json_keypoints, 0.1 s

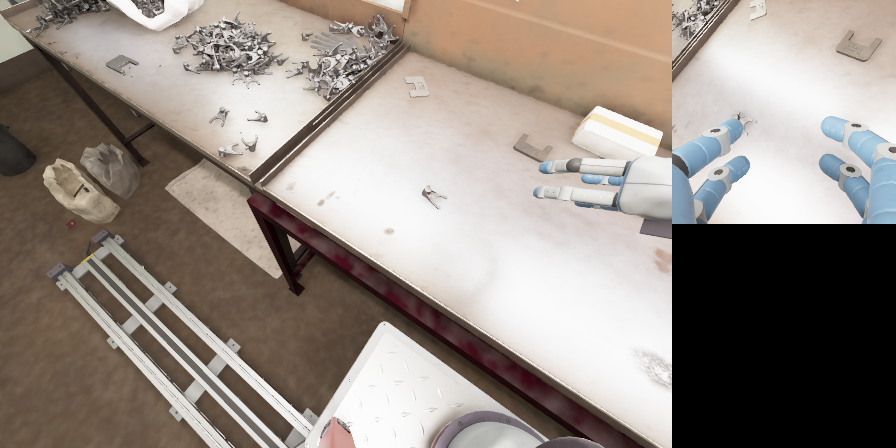R 711 100 925, 39 54 -75, 57 -78 -27, 65, tips 18 -42 147, 18 39 147, -18 39 147, -18 -39 147. Base. Camera 294 229 1264, 39 29 -87, 60 -80 0
{"arm": {"points": [664.1, 35.5, 1015.0, 686.3, 133.5, 936.7, 734.7, 67.3, 914.0], "thumb": [18.4, -41.7, 146.9], "index": [18.4, 39.4, 146.8], "middle": [-18.4, 39.4, 146.8], "ring": [-18.4, -39.4, 146.8]}, "base": [0.0, 0.0, 0.000]}

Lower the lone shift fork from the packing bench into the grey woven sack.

{"arm": {"points": [670.7, 64.3, 1000.9, 686.0, 160.6, 922.0, 736.8, 111.2, 905.2], "thumb": [18.4, -39.7, 146.9], "index": [18.4, 38.4, 146.8], "middle": [-18.4, 38.4, 146.8], "ring": [-18.4, -38.4, 146.8]}}
